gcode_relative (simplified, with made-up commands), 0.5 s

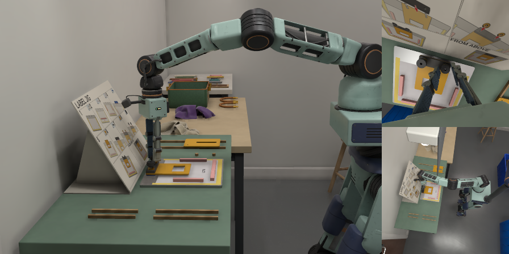R 670 21 57, 1 0 -100, 51 -86 0, 34. Base. Camera 424 1607 514, 8 -97 -23, -100 -7 -2

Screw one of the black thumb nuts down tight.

G91 G1 X-0.1 Y-0.4 Z0.7 A-0.9 B0.1 C57.3 S34.4
